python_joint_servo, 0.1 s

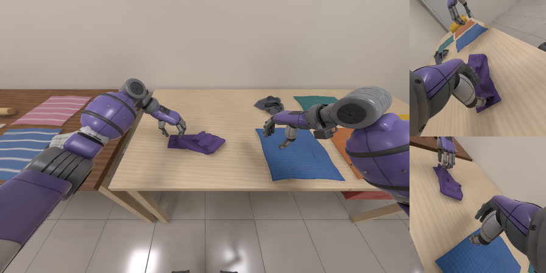R joints 49 50 -10 120 60 -83 4, 480 -240 933, 0 1 -100, 86 50 1, 44, tips 15 17 124, 21 76 126, 4 76 126, -13 77 122. L joints 80 26 -38 66 80 -88 -68, 573 136 858, 0 0 -100, 0 100 0, 39, tips 15 -20 124, 21 -73 125, 4 -74 125, -13 -74 121. Torso joints 412. Base. Head 0 48. Camera 172 0 1290, 67 0 -74, 0 -100 0
right.servo_j([0.859, 0.876, -0.180, 2.099, 1.055, -1.444, 0.062])
right.gripper.move(0.044)
right.move_thumb(0.015, 0.017, 0.124)
right.move_index(0.021, 0.076, 0.126)
right.move_middle(0.004, 0.076, 0.126)
right.move_ring(-0.013, 0.077, 0.122)
left.servo_j([1.395, 0.462, -0.661, 1.155, 1.403, -1.533, -1.185])
left.gripper.move(0.039)
left.move_thumb(0.015, -0.020, 0.124)
left.move_index(0.021, -0.073, 0.125)
left.move_middle(0.004, -0.074, 0.125)
left.move_ring(-0.013, -0.074, 0.121)
torso.move(0.412)
base.move(0.000, 0.000, 0.000)
head.move(0.002, 0.837)

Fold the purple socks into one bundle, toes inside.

right.servo_j([0.861, 0.875, -0.182, 2.098, 1.054, -1.445, 0.061])
right.move_thumb(0.015, 0.018, 0.124)
right.move_ring(-0.013, 0.076, 0.122)
left.servo_j([1.393, 0.462, -0.661, 1.155, 1.401, -1.530, -1.184])
left.gripper.move(0.038)
left.move_thumb(0.015, -0.019, 0.124)
left.move_middle(0.004, -0.073, 0.125)
